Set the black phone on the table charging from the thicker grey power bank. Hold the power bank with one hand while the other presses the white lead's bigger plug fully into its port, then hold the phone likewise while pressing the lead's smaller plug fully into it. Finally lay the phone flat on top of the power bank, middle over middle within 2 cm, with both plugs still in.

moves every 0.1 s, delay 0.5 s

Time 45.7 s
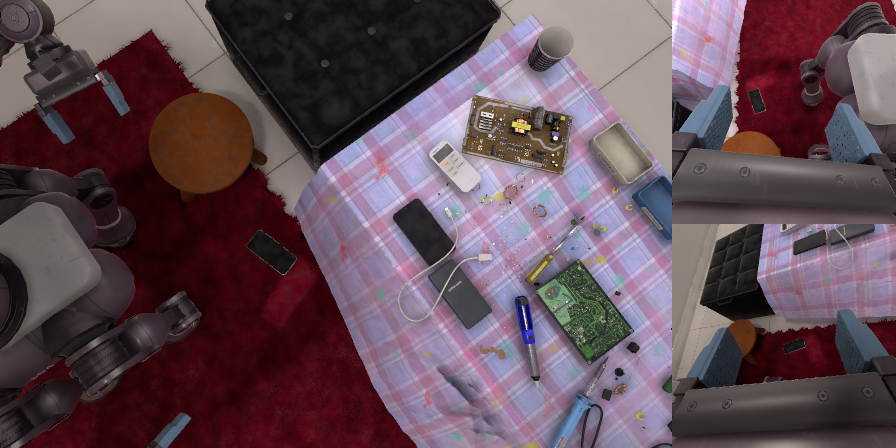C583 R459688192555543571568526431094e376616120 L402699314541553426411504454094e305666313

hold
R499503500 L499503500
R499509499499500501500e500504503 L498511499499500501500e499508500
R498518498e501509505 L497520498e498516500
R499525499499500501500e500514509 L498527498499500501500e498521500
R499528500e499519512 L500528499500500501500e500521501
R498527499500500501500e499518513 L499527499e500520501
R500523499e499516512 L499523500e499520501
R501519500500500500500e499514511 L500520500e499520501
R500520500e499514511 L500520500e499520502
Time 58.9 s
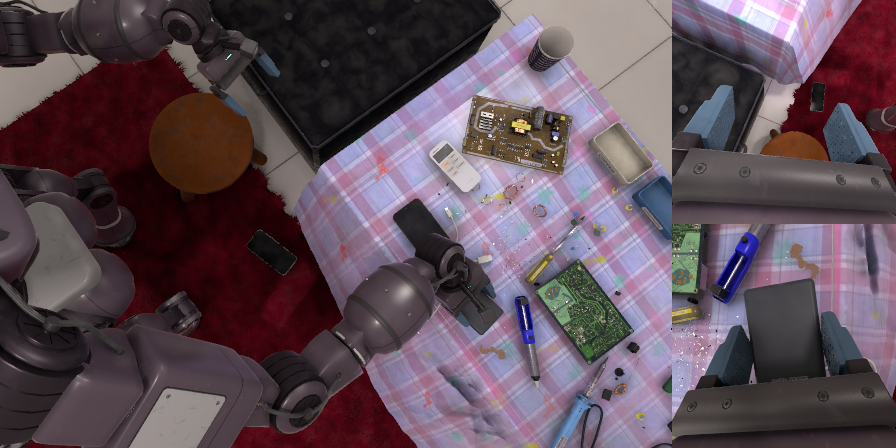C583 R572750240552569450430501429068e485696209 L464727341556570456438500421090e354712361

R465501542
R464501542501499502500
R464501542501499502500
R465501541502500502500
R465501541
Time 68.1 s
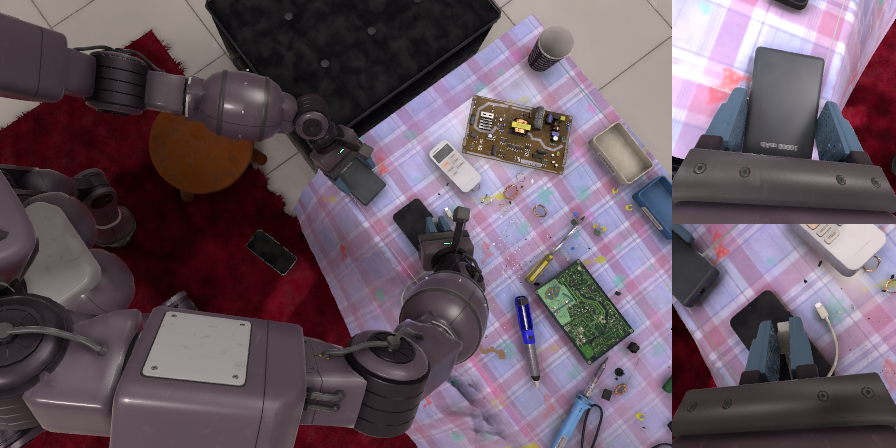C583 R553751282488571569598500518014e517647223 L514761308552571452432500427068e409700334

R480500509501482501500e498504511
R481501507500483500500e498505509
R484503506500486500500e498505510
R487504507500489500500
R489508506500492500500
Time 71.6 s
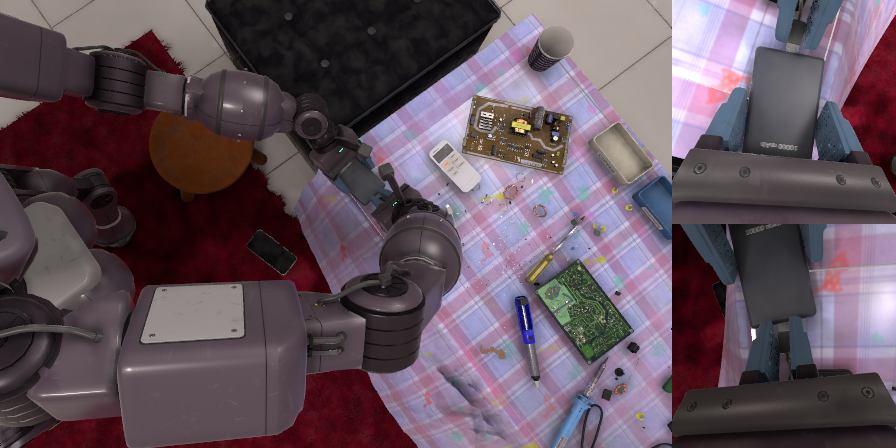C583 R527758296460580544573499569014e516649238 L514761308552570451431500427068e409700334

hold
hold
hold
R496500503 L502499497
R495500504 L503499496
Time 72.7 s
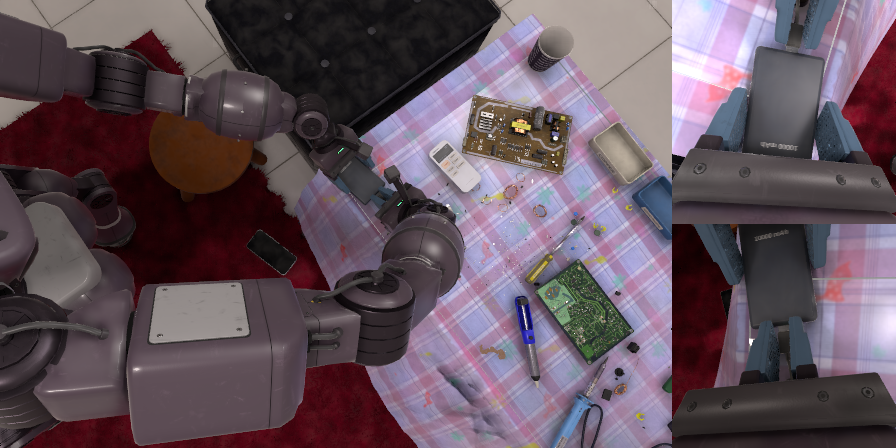C583 R527759297452575545569500572014e514654239 L514762309552571452432500427068e409700334

hold
hold
R493499506502499502500 L504498495
R496498503501499501500 L501498497
R499498501500500500500 L500498498
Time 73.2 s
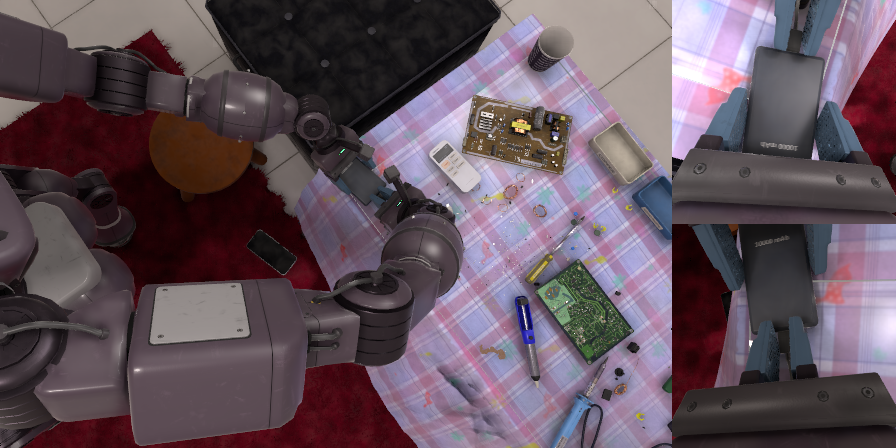C583 R527760297452574546569500572014e514655240 L515762308551571452432500427068e410699334

R501499499499500500500 L500499499
R502500498 L500499500
hold
hold
R500500500
R499500501500500499522 L499499501500500500522
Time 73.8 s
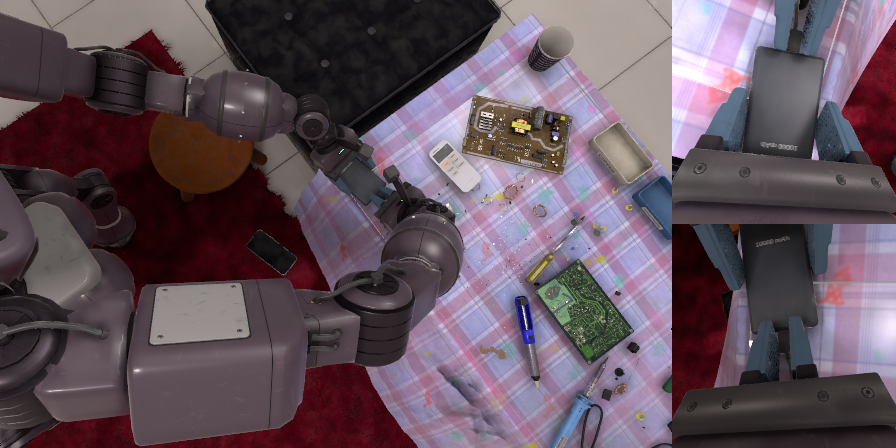C583 R527759297452575546569500573014e514654239 L514762308552571452432500427068e409700334

hold
hold
hold
hold
hold
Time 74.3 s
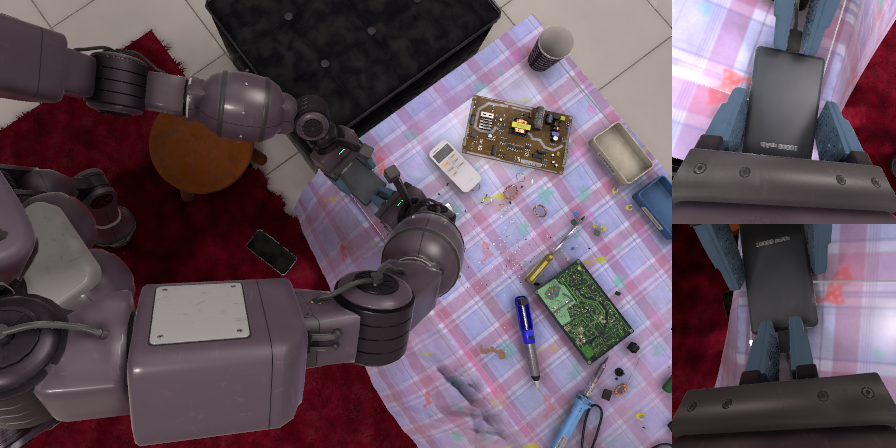C583 R527759297451575545568501573014e514654239 L514762308552571452432500427068e409700334

R501498500 L500499500
R503489497 L499490501
R505481495500501500540 L496480503
R505481497500507500540 L485476512500499500500e476514518
R502487500500513500540e506483487 L474477520500498500500
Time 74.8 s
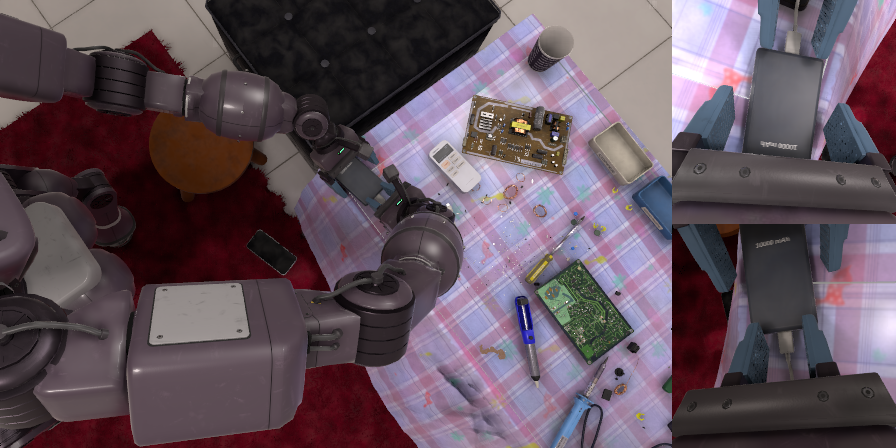C583 R527759297452575545568500573036e514654239 L514761308552571452432500427090e409700334

R500494502500517500540 L465480527500497500500
R499496504500518500540 L462477530500497500500
R498499504500519500529 L460478532499497500500
R498500505500519500500 L460478532499497500500
R499499505500520500500 L460478531499497500500e458507522
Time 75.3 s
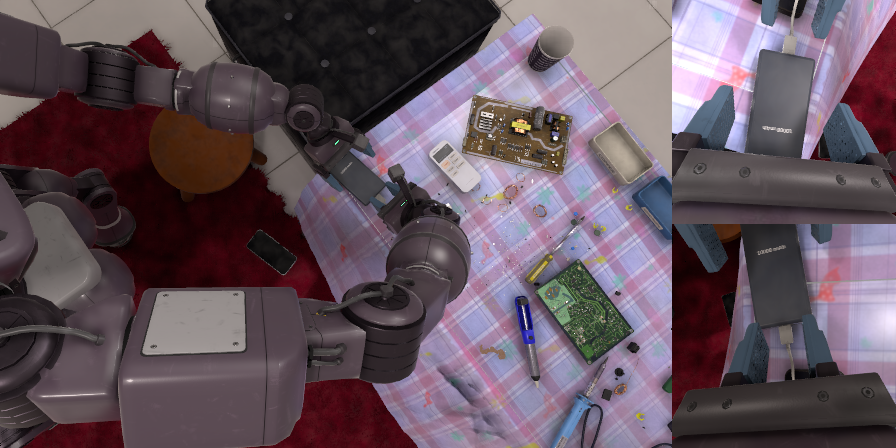C583 R529753296455575548573500568040e517648236 L510753311553571453433500426090e404703337

R499499505500520500500 L460478531500497500500e460504523
R498500504500519500500 L462479531500497500500e462501520
R498500504501519500500 L465481528500497500500e465500517
R499499504501519500500 L471484523
R499501503500519500500 L477488518499498501500
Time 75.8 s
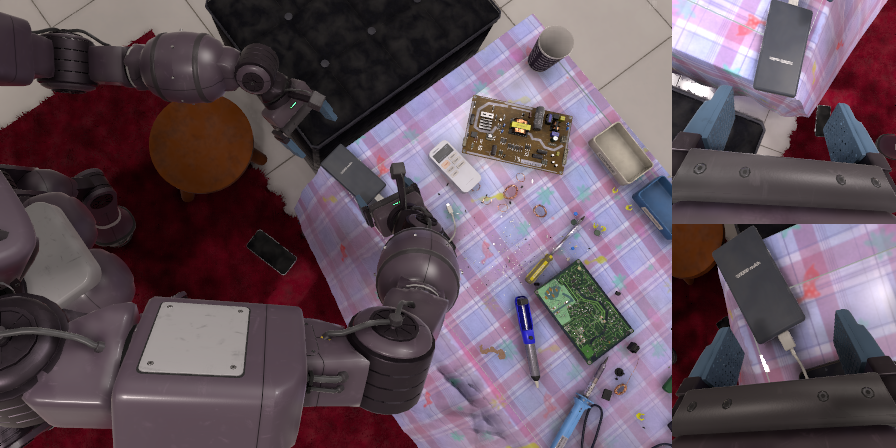C583 R528751298476575562593500537090e518645227 L488740328556570456438500421090e376712351

R499500504500519500500 L486491513
R498500504500519500500 L491495507
R499500504500520500500
R499500503500520500500
R498499502501519499500 L500500500
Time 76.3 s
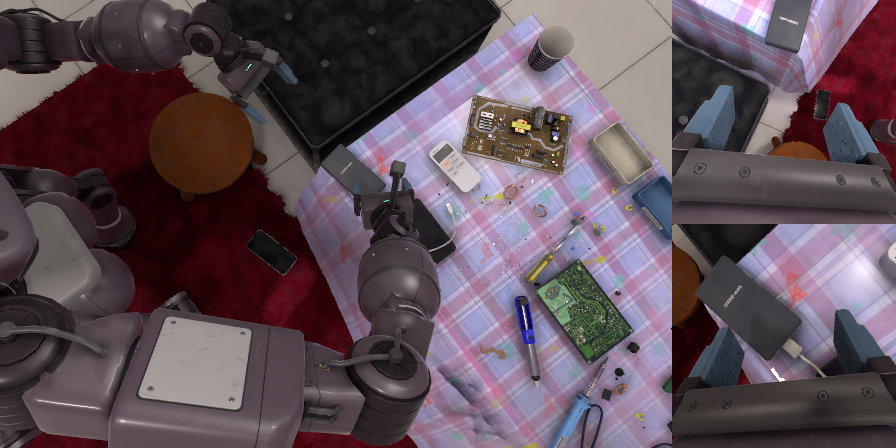C583 R527751301499575566600500502090e516649217 L471731341558571459442500419090e359712359

R499499503501519499500e484527486
R498500503500519500500
R499500503500520500500
R498500503500519500500
R498500502500519500500
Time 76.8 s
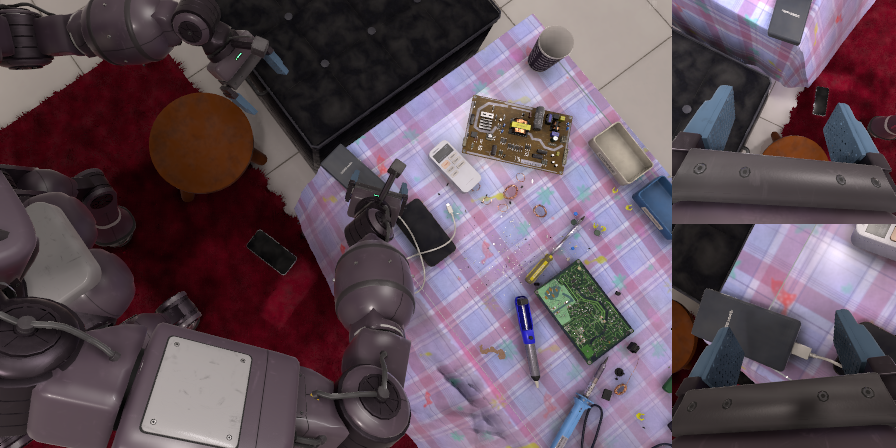C583 R527751302522575563594500467090e510660208 L468729343558571459442499418090e357712360

R498499502500519499500
R497500502500520500500
R498500502500520500500
R498501502500519500500
R498500502500519500500
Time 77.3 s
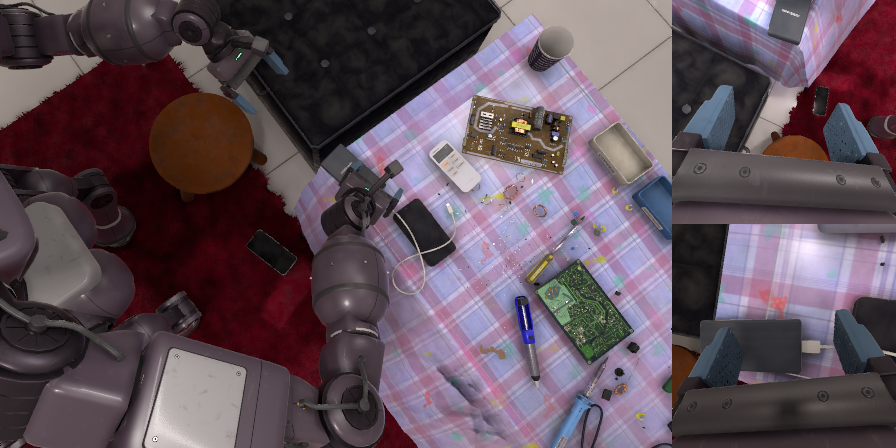C583 R526751303540575553580500439090e505669206 L468730343558571459442499418090e357712360

R498500501500519500500
R497500501500519500500
R497500501500520500500
R497500502500520500500
R497500502500519500500
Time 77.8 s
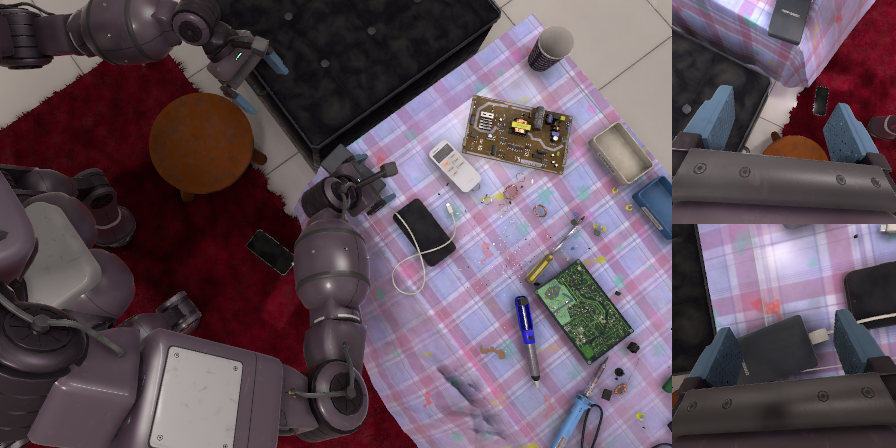C583 R525751304557575534550500414090e499680210 L468730343558571459442499418090e357712360

R497500501500519500500
R497500501499519500500
R496500501499519500500
R496500501500520500500
R495500501500520500500
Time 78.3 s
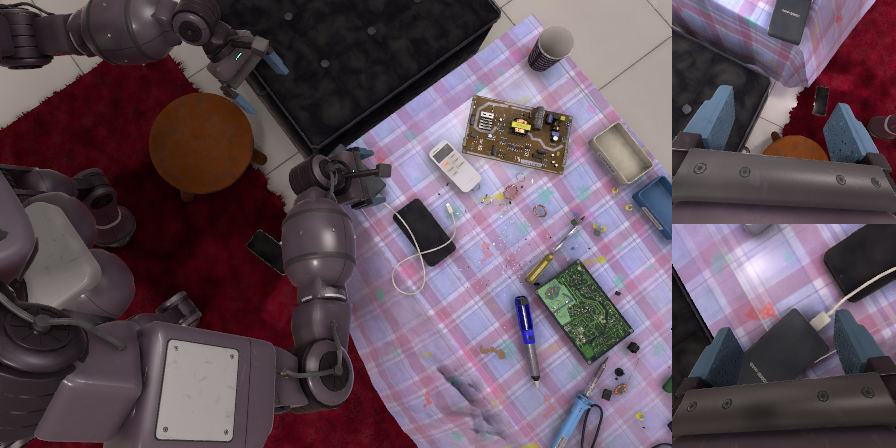C583 R523751305565575514520501402090e495686216 L468730343558571459442499418090e357712360

R496500502500519500500
R496500502500519500500
R496499501500519500500
R495499501500519500500
R495500501500519500500
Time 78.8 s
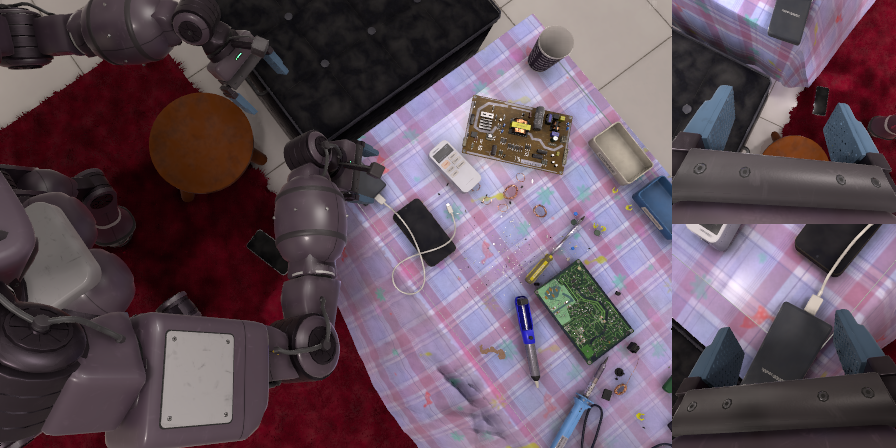C583 R521751305565575490485500401090e490693225 L468729343558571459442499418090e357712360

R495500502500518501500
R496500502500516501500
R497500501500512500500
R497500500500509500500
R498500500500506500500
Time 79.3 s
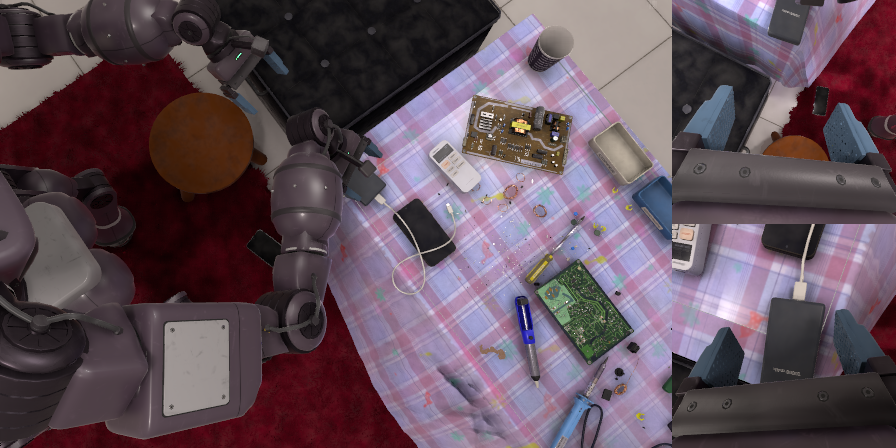C583 R518751306557575467449500414090e484698237 L468729343558571459442499418090e357712360

R499500501
hold
hold
hold
R500508500500501500500
